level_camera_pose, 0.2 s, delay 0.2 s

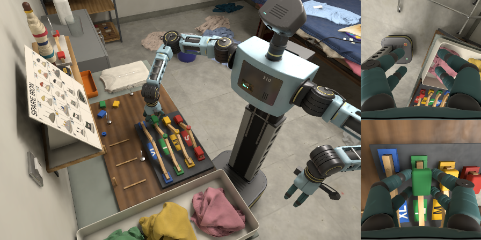R -125 983 883, 3 99 11, 90 -7 42, 27, tips 18 -20 130, 19 23 131, -19 22 131, -19 -21 130. L 426 799 368, 0 100 0, -74 0 -67, 54, tips 18 35 131, 19 -35 131, -19 -34 131, -19 35 131. Base. Camera 1091, 1 75 66, 100 -2 0
R469746471503599511590493542027t500500500i500500500m500500500r500500500 L607700342500600500426500433054t500500500i500500500m500500500r500500500 B500500500

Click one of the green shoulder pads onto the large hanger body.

R469747471502599510590494542012t500525489i500460478m500461477r500536480 Li500499500r500500499
